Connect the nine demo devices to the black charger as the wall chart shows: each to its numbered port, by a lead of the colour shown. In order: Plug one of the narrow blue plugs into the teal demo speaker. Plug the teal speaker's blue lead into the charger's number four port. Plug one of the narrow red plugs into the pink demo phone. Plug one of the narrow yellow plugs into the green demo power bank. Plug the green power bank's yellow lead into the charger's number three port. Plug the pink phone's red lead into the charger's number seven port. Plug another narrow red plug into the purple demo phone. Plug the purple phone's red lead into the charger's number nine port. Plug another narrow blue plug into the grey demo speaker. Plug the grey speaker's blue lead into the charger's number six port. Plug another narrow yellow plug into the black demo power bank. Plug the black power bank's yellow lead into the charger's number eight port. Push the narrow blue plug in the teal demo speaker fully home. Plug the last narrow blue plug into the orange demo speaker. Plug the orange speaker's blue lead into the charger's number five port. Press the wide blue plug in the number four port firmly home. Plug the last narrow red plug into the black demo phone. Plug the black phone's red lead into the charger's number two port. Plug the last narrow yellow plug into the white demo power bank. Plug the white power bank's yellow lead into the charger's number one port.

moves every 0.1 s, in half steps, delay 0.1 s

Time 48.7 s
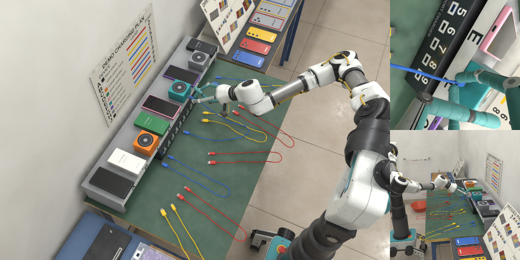C556 R494810508427558536448418525035t500553654i513499697m495500697e635753498

R485494510501500502500
hold
hold
hold
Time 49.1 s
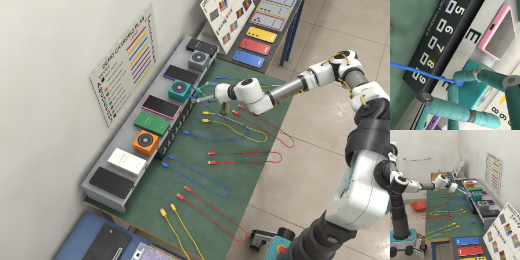C556 R493809509426558535448418525035t500553654i513496696m496499696e634753498

R495498506i493508501
R499500506
R498500508i496505501m506506500
R497498509i495505500
R491496511
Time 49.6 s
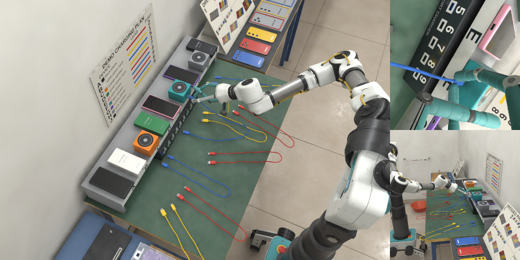C556 R493809509426557535448418525035t500553654i514497697m497500696e635753498

R488496511
hold
R490496510
hold
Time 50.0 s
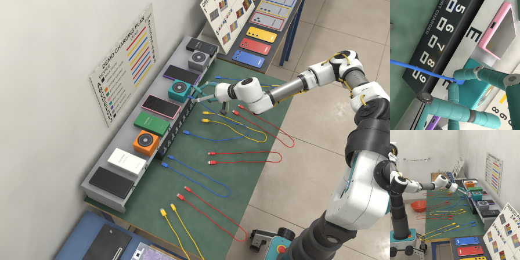C556 R493809509426557535448418525036t500553654i516495696m498499696e635753498

hold
Ri496510502m503499499
Ri499511503m505496498
Ri496502500m506500498
